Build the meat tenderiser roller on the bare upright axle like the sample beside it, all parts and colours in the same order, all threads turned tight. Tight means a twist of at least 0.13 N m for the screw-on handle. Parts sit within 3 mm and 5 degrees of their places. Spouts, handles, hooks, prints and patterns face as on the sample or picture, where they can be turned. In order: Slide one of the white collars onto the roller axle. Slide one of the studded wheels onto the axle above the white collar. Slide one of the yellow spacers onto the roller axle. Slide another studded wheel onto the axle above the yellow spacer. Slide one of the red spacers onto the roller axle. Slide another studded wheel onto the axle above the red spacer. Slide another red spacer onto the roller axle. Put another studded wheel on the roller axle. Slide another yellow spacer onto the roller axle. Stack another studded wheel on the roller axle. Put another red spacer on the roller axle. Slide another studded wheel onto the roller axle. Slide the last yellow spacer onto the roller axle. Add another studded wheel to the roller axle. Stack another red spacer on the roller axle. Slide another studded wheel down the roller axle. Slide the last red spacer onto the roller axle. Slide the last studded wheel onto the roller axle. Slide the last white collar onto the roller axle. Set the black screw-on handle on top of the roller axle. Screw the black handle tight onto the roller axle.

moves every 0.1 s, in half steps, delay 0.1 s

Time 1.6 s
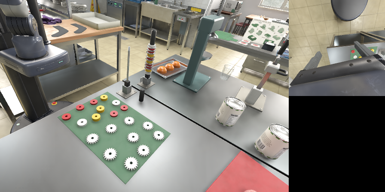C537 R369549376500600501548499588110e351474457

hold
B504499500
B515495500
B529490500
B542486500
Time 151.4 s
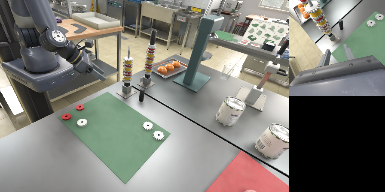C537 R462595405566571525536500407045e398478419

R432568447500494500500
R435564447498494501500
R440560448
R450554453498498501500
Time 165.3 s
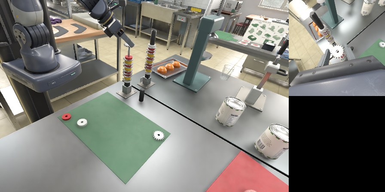C537 R493558427565570528539500408047e388473439

hold
hold
hold
hold
R499500498
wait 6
R500500497
hold
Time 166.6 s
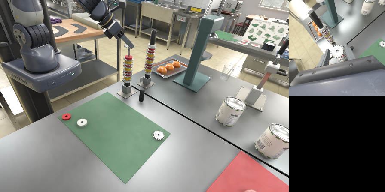C537 R493558427565570528539500408047e388473438

hold
hold
R498514501500502500500
R500530500500508500500
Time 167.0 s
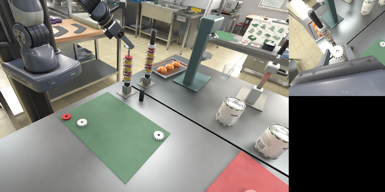C537 R493561427566570527538500408047e389473438

R500542497500512500500
R499546498500514500500
R499538498500510500500
R499520498500504500510
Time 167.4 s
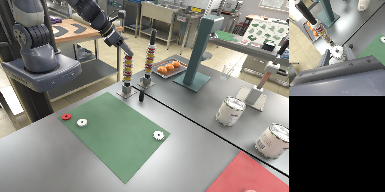C537 R493569426567570522531500405047e392474437

hold
hold
hold
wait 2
R485494497
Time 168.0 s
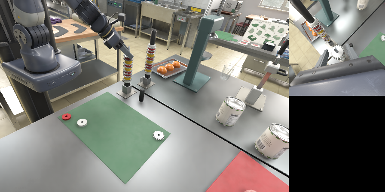C537 R493570426567571522530500405057e393474437

R473488491
R464486487
R462492484
R456510471
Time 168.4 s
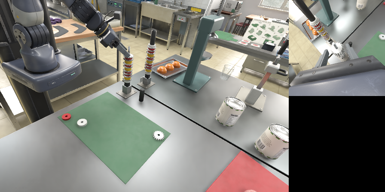C537 R487567424568570522530500405057e387473439

R451532457500500500492
R446546446498498501500
R443554441498496501490
R440558441500496500500
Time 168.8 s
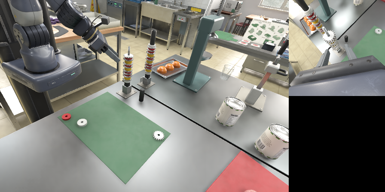C537 R477575415567571522531500405046e389474434

R437560440501496502500
R437558440501496502500
R435558441498496501500
R435558441498496501500
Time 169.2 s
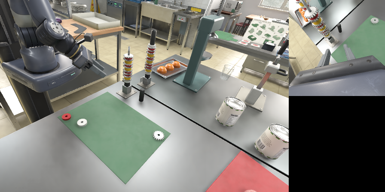C537 R463587401567570525534501406046e394477421

R438556442500494500500
R437556440
R436556439498496501500
R437554440498496501500
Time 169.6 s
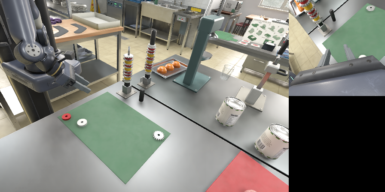C537 R449600389566570527537500407046e395483403

R439554439500496503500
R446550446
R455546454
R472534471
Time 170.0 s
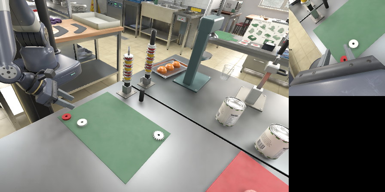C537 R437611376565571528539500408046e390492388

R486522483
R495512494
hold
hold
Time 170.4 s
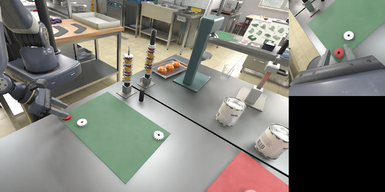C537 R434616372565571528539500408046e390495385

hold
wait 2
R500512500
R500526500
R501528502
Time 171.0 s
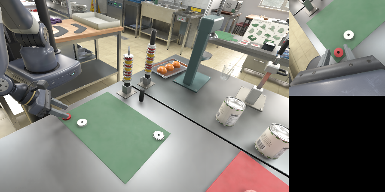C537 R434618372565571528539500408046e390497382

R501522502
R498514501
hold
hold
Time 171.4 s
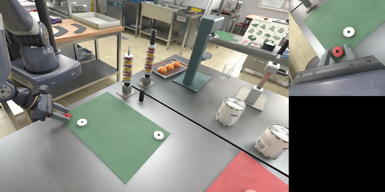C537 R434622372565571528539500408046e391499380

R501498502500500500485
hold
hold
hold
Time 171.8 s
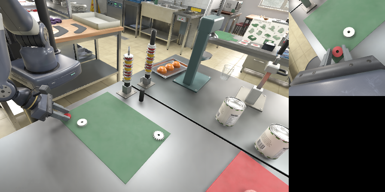C537 R435622373565571528539500408034e391499380

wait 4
R498486501
R501470502
R514454512
R531444523
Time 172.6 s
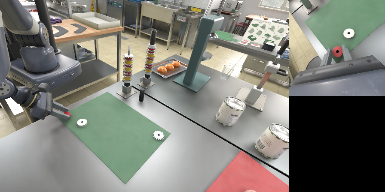C537 R435617373565571528539500408034e391495385

R547432537
R556424545
R560420549
R560422552
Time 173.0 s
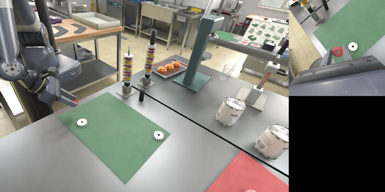C537 R446602381564571528539500408034e394484403

R557422552
R557424552
R557422552
R558422554500500497500
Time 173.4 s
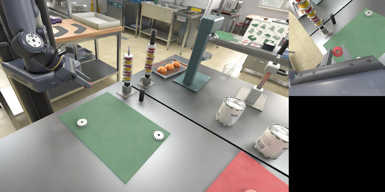C537 R458586393564571528539500408034e392476422

R556424555
R558426556
R558428556
R560428559
